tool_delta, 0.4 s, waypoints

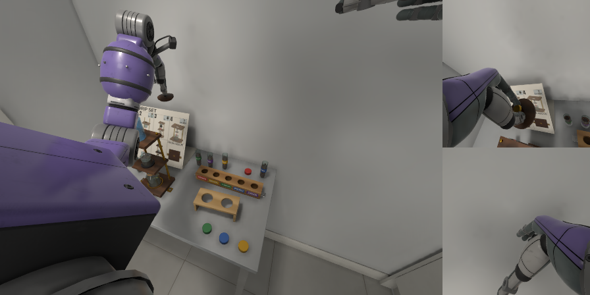R 205 -18 285, -37 13 92, 91 -15 39, 96, tips 15 -12 123, 21 106 124, 4 106 125, -13 107 122. L -209 221 608, 5 100 2, 24 1 -97, 5, tips 16 -32 124, 16 -59 125, 7 -45 63, -11 -43 55. Base. Camera 665, 0 63 78, 100 0 0

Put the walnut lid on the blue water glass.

R501500500500500500500 L343536501499500500495t501490497i501510497m500500501r500500500
